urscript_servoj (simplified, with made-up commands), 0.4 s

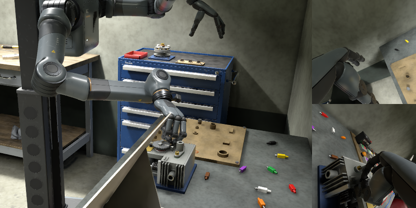R joints 6 56 -30 107 -3 -95 84, 502 -470 81, -7 -40 -91, 58 -76 28, 0, tips 17 35 107, 25 55 109, 6 44 67, -13 42 59. L joints 81 39 -57 104 55 -95 74, 606 -12 363, 0 0 -100, -100 0 0, 96, tips 17 13 122, 29 -106 123, 6 -107 125, -18 -107 121. Torso joints 745. Base. Camera 523 -1417 522, -7 95 -32, 99 9 4
right: servoj([0.1031, 0.9853, -0.5238, 1.8608, -0.0591, -1.6520, 1.4686])
right: rq_move(255)
right: set_thumb([0.017, 0.035, 0.107])
right: set_index([0.025, 0.055, 0.109])
right: set_middle([0.006, 0.044, 0.067])
right: set_ring([-0.013, 0.042, 0.059])
left: servoj([1.4058, 0.6821, -0.9914, 1.8081, 0.9565, -1.6592, 1.2846])
left: rq_move(0)
left: set_thumb([0.017, 0.013, 0.122])
left: set_index([0.029, -0.106, 0.123])
left: set_middle([0.006, -0.107, 0.125])
left: set_ring([-0.018, -0.107, 0.121])
set_torso([0.745])
set_base([0.000, 0.000, 0.0000])

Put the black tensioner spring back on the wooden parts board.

right: servoj([0.0840, 0.9682, -0.4594, 1.9785, 0.0279, -1.6094, 1.4779])
right: set_thumb([0.018, 0.038, 0.106])
right: set_index([0.025, 0.052, 0.108])
left: servoj([1.4049, 0.6823, -0.9919, 1.8083, 0.9558, -1.6584, 1.2847])
set_base([0.000, 0.000, 0.0002])
